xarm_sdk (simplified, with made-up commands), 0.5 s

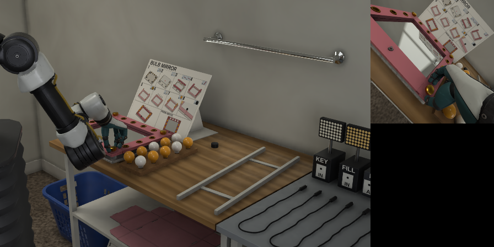R 420 -440 57, -1 -1 -100, 72 -69 0, 36, tips 14 21 124, 24 72 126, 6 72 125, -10 40 66, -21 39 59. Base. Camera -1367 -334 779, 92 -20 -34, -21 -98 -1
arm.set_servo_cartesian([419.7, -440.3, 56.9, 180.0, 0.7, 46.2])
arm.set_gripper_position(318)
arm.move_thumb(14.3, 20.9, 124.1)
arm.move_index(24.3, 71.6, 125.7)
arm.move_middle(6.4, 72.0, 125.0)
arm.move_ring(-9.8, 40.2, 65.8)
arm.move_little(-21.5, 39.0, 59.2)
base.move(0.0, 0.0, 0.0)

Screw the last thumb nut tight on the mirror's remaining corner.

arm.set_servo_cartesian([419.0, -438.7, 57.9, 179.9, 0.0, 97.9])
arm.set_gripper_position(310)
arm.move_thumb(15.0, 21.8, 124.1)
arm.move_index(24.1, 71.4, 125.8)
arm.move_middle(6.4, 71.9, 125.2)
arm.move_ring(-9.8, 40.3, 66.0)
arm.move_little(-21.0, 39.7, 58.7)
base.move(0.1, -0.1, 0.0)
